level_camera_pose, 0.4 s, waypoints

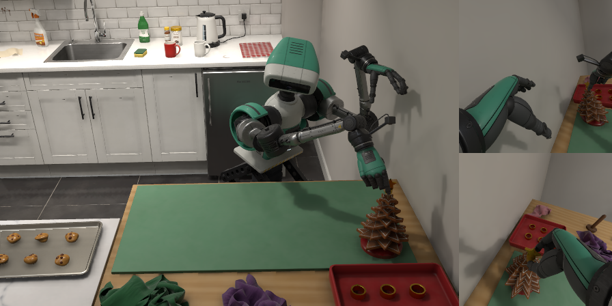R 454 857 1292, 42 91 -3, -6 0 -100, 7, tips 16 30 124, 15 60 125, 7 45 63, -10 43 56, -22 42 51. L 527 702 1646, 5 77 -64, -61 53 59, 96, tips 15 12 123, 21 -106 124, 4 -106 125, -12 -107 122, -28 -104 102. Base. Camera 1093, -1 49 87, 100 3 0
R614714573542591497494500400007t500500500i500500500m500500500r500500500l500500500 L632676662505577436439553559096t500500500i500500500m500500500r500500500l500500500 B500500500

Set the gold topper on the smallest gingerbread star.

R614716573542591497494500400000t501507499i501492498r500500501l501500500
